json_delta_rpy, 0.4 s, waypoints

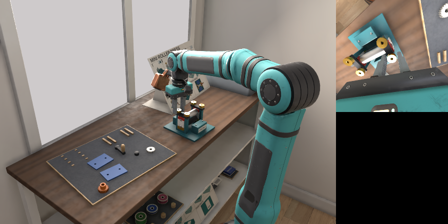R 447 -317 113, -1 0 -100, 54 84 0, 29. Camera 32 795 740, 34 -81 -47, -92 -39 2

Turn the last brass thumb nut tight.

{"arm": {"position": {"x": -0.5, "y": 0.3, "z": 0.4}, "rotation": {"roll": 0.3, "pitch": -0.2, "yaw": 59.0}}}
